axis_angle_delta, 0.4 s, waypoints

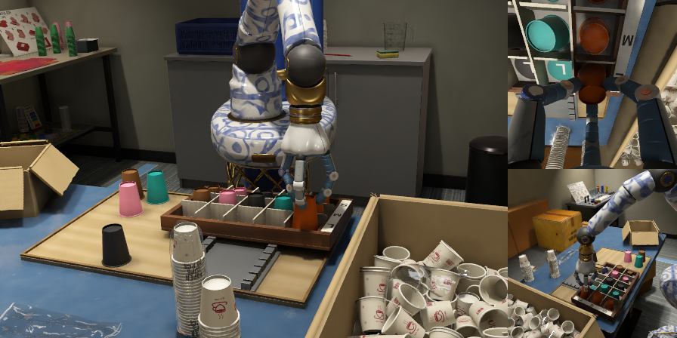R 554 161 109, 9 -1 -100, 63 78 5, 33, tips 0 -25 146, 22 13 146, -21 11 146. Base. Camera 1575 227 546, -93 -15 -34, -14 99 -4

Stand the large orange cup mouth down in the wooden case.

position: 0.1 0.0 -0.9; rotation: 0.27 -0.96 0.11 0.1; gripper: 1.8; thumb: 0.0 0.2 0.0; index: -0.3 -0.1 -0.1; middle: 0.2 -0.1 -0.1
base: 0.0 0.0 0.0
